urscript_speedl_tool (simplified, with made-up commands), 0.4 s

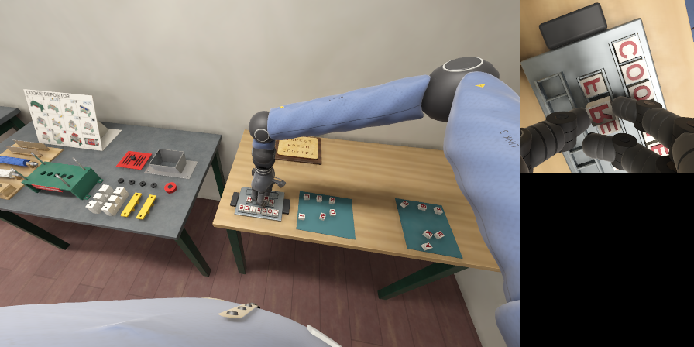R 12 739 482, 1 100 -1, -54 0 -84, 6, tips 0 -27 177, 15 13 177, -15 -11 160. Base. Camera 796, 0 77 64, 100 0 0

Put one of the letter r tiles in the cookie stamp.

speedl(in_tool([-0.003, -0.003, 0.033, 0.00, 0.00, 0.01]), a=5)
rq_move(255)
set_thumb([0.000, 0.000, 0.000])
set_index([0.000, 0.000, 0.000])
set_middle([0.000, 0.000, 0.000])
set_base([0.000, 0.000, 0.000])
